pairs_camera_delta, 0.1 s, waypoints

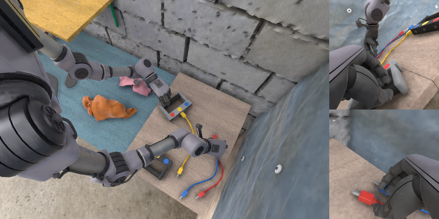R 251 161 889, 16 8 98, 97 15 -17, 28, tips 15 25 124, 22 68 126, 5 68 125, -11 40 66, -27 37 60. L -4 -34 983, 29 68 68, -55 -47 69, 12, tips 15 -34 124, 22 -60 125, 5 -62 126, -11 -40 66, -27 -38 60. Base. Camera 917, -2 -41 -91

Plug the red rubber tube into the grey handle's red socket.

R: position x=+2 y=-4 z=+26 rotation rx=+0.0 ry=-0.3 rz=-0.7 grip=-3 thumb thumb_x=+0 thumb_y=+2 thumb_z=+0 index index_x=+0 index_y=-4 index_z=+0 middle middle_x=+0 middle_y=-3 middle_z=+1 ring ring_x=+0 ring_y=+1 ring_z=+0 little little_x=+0 little_y=+0 little_z=+0 | L: position x=-3 y=+4 z=+10 rotation rx=+0.3 ry=-0.6 rz=-0.1 grip=-12 thumb thumb_x=+0 thumb_y=-5 thumb_z=-1 index index_x=+0 index_y=+2 index_z=+0 middle middle_x=+0 middle_y=+3 middle_z=-1 ring ring_x=+0 ring_y=+0 ring_z=-2 little little_x=+0 little_y=+0 little_z=-2 | base forward=+0 left=+0 turn_left=+0.0
